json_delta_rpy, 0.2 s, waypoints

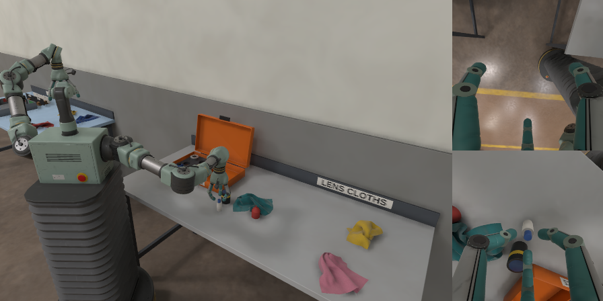R 84 -658 86, 0 0 -100, 59 81 0, 41, tips 0 -29 146, 24 14 147, -24 14 147. L 493 251 494, 0 0 -100, 0 -100 0, 142, tips 0 82 147, 71 -41 147, -71 -41 147. Base. Camera -1206 -702 966, 90 1 -43, 1 -100 1

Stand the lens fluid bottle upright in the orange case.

{"right": {"position": {"x": -0.4, "y": 0.6, "z": -23.6}, "thumb": {"thumb_x": 0.0, "thumb_y": -0.2, "thumb_z": -0.2}, "index": {"index_x": 0.3, "index_y": 0.3, "index_z": 0.1}, "middle": {"middle_x": -0.3, "middle_y": 0.2, "middle_z": 0.1}}, "left": {"position": {"x": -0.1, "y": 0.0, "z": -0.1}}, "base": {"forward": -0.2, "left": -0.1, "turn_left": 0.0}}
